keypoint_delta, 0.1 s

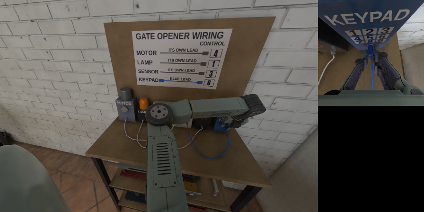R 394 409 491, 14 84 53, 96 0 -27, 12. Base. Head 36 29. Camera 489, 0 49 87, 100 0 0

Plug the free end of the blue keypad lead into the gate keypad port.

R500500499468500509532500491 B500500500 E499500
